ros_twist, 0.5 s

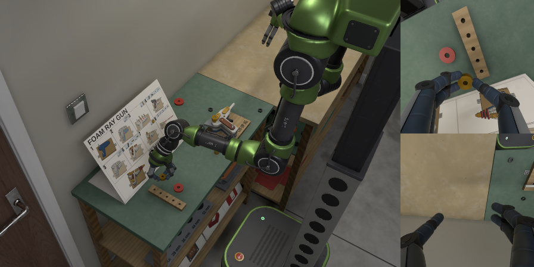R 421 -459 298, 23 -11 -97, -7 99 -13, 86, tips 0 -52 145, 12 52 147, -12 51 146. L 462 330 74, 0 0 -100, 46 89 0, 17, tips 0 16 145, 12 -18 146, -12 -18 146. Base. Camera -116 1025 1281, 35 -59 -73, -84 -54 3

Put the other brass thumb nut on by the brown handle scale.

right_twist: {linear: {x: 0.000, y: 0.000, z: 0.000}, angular: {x: 0.00, y: 0.00, z: 0.00}}
right_gripper: {position: 0.087}
right_thumb: {thumb_x: 0.000, thumb_y: 0.000, thumb_z: 0.000}
right_index: {index_x: 0.000, index_y: 0.000, index_z: 0.000}
right_middle: {middle_x: 0.000, middle_y: 0.000, middle_z: 0.000}
left_twist: {linear: {x: -0.037, y: -0.245, z: 0.045}, angular: {x: 0.00, y: 0.00, z: 0.08}}
left_gripper: {position: 0.002}
left_thumb: {thumb_x: 0.000, thumb_y: 0.000, thumb_z: 0.000}
left_index: {index_x: 0.000, index_y: 0.000, index_z: 0.000}
left_middle: {middle_x: 0.000, middle_y: 0.000, middle_z: 0.000}
cmd_vel: {linear: {x: 0.000, y: 0.000}, angular: {z: 0.000}}
